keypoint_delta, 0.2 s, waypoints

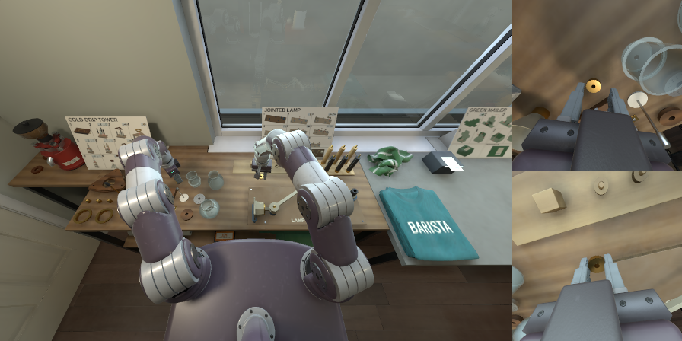R 30 757 504, -1 100 1, 100 1 -9, 28. L -423 772 503, 0 100 -1, 64 -1 -77, 44. Base. Head 0 54. Camera 823, 0 81 58, 100 0 0

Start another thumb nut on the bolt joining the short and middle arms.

R531473483513500487492499509 L500500500500500500500500500 B500500500
